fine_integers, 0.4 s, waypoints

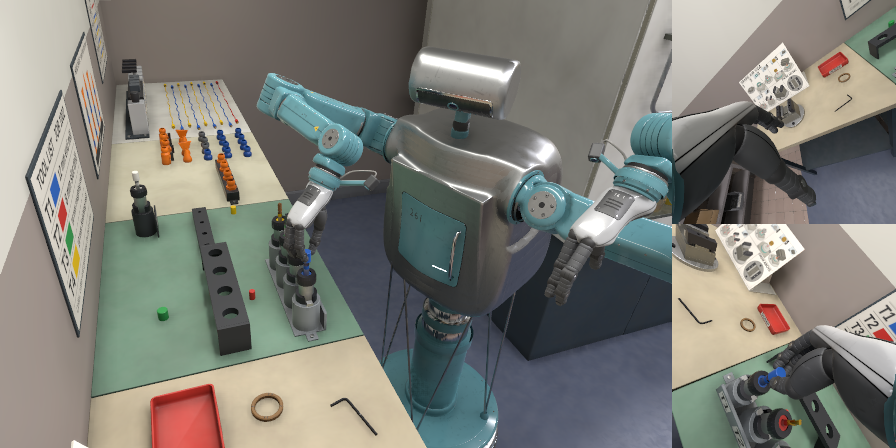R 496 -32 1040, 0 0 -100, 99 13 0, 10, tips 15 35 124, 24 60 125, 6 59 125. L 339 411 1181, 0 0 -100, -100 0 0, 96, tips 15 12 123, 21 -106 124, 4 -106 125. Base. Camera 980 618 1604, -56 -65 -52, -77 63 4
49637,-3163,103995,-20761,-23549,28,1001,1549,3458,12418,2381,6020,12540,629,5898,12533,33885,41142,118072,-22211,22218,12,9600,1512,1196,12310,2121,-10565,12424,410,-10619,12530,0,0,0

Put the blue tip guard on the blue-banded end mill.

49653,-3135,103460,-20796,-23533,17,0,1592,4190,12232,2310,5595,12361,610,5484,12320,33881,41140,118076,-22211,22218,10,9600,1512,1196,12310,2121,-10565,12424,410,-10619,12530,2,-5,0
